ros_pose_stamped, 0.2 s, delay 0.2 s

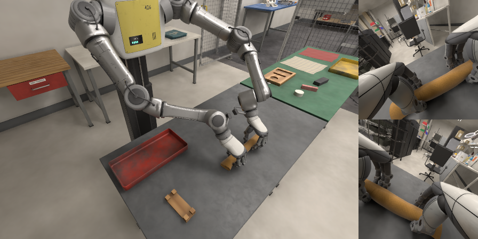R 740 64 18, 1 17 -99, 100 2 2, 29, tips 14 21 135, 26 66 136, 7 66 135, -12 64 132. L 737 191 18, 2 -17 -98, -100 -2 -1, 28, tips 14 -21 135, 26 -66 137, 7 -65 136, -12 -69 131. Base. Camera 962 -444 686, -59 47 -65, 63 77 -2
right_pose: {position: {x: 0.7396, y: 0.0639, z: 0.0176}, orientation: {x: -0.698, y: -0.711, z: -0.065, w: 0.054}}
right_gripper: {position: 0.0287}
right_thumb: {thumb_x: 0.0136, thumb_y: 0.0207, thumb_z: 0.1347}
right_index: {index_x: 0.0256, index_y: 0.0656, index_z: 0.1360}
right_middle: {middle_x: 0.0068, middle_y: 0.0657, middle_z: 0.1355}
right_ring: {ring_x: -0.0116, ring_y: 0.0636, ring_z: 0.1323}
left_pose: {position: {x: 0.7375, y: 0.1907, z: 0.0184}, orientation: {x: 0.711, y: -0.698, z: 0.068, w: 0.056}}
left_gripper: {position: 0.0284}
left_thumb: {thumb_x: 0.0136, thumb_y: -0.0211, thumb_z: 0.1352}
left_index: {index_x: 0.0256, index_y: -0.0659, index_z: 0.1367}
left_middle: {middle_x: 0.0068, middle_y: -0.0654, middle_z: 0.1361}
left_ring: {ring_x: -0.0116, ring_y: -0.0688, ring_z: 0.1310}
base: {forward: 0.0000, left: 0.0000, turn_left: 0.000}

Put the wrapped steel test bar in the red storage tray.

right_pose: {position: {x: 0.7410, y: 0.0642, z: 0.0154}, orientation: {x: -0.699, y: -0.710, z: -0.064, w: 0.057}}
right_gripper: {position: 0.0138}
right_thumb: {thumb_x: 0.0145, thumb_y: 0.0260, thumb_z: 0.1347}
right_index: {index_x: 0.0252, index_y: 0.0641, index_z: 0.1351}
right_middle: {middle_x: 0.0068, middle_y: 0.0589, middle_z: 0.1356}
right_ring: {ring_x: -0.0116, ring_y: 0.0616, ring_z: 0.1313}
left_pose: {position: {x: 0.7392, y: 0.1910, z: 0.0173}, orientation: {x: 0.710, y: -0.698, z: 0.067, w: 0.058}}
left_gripper: {position: 0.0114}
left_thumb: {thumb_x: 0.0189, thumb_y: -0.0645, thumb_z: 0.1210}
left_index: {index_x: 0.0216, index_y: -0.0429, index_z: 0.1267}
left_middle: {middle_x: 0.0064, middle_y: -0.0549, middle_z: 0.1306}
left_ring: {ring_x: -0.0116, ring_y: -0.0633, ring_z: 0.1298}
base: {forward: 0.0002, left: 0.0001, turn_left: -0.001}
